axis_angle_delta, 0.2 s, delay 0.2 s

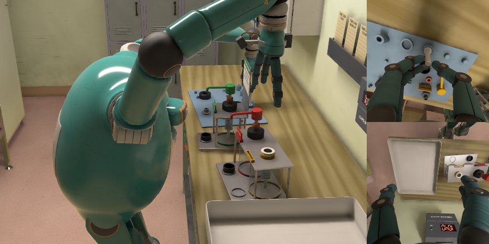R 342 -351 449, 0 0 -100, 0 100 0, 126, tips 0 -75 146, 12 74 147, -12 74 147. L 551 526 99, 1 0 -100, 23 -97 1, 15, tips 0 17 146, 12 -16 147, -12 -16 146. Base. Camera 1 -1374 868, 12 89 -43, 99 -13 0

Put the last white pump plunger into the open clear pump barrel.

right position: 0.0 0.0 0.0
left position: 0.0 0.0 -0.5; gripper: 0.1; thumb: 0.0 -0.8 0.0; index: 0.0 0.8 0.0; middle: 0.0 0.7 0.0
base: 0.0 0.0 0.0
